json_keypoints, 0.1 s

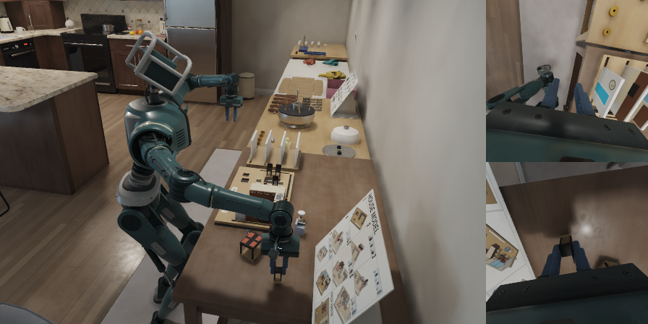R 467 -614 59, 1 1 -100, -99 15 -1, 24. L 350 361 188, -1 1 -100, 95 -32 -1, 30. Base. Camera 300 -1437 855, 6 89 -46, 100 -6 1
{"right": {"points": [466.2, -614.6, 179.4, 488.7, -617.1, 59.5, 445.1, -610.5, 59.3]}, "left": {"points": [351.0, 359.3, 307.9, 373.9, 353.0, 187.7, 326.7, 369.1, 188.1]}, "base": [0.0, 0.0, 0.000]}

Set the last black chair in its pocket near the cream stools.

{"right": {"points": [466.1, -613.4, 224.5, 485.6, -615.5, 104.6, 447.6, -609.7, 104.5]}, "left": {"points": [350.6, 359.4, 308.0, 373.5, 353.0, 187.8, 326.3, 369.1, 188.3]}}
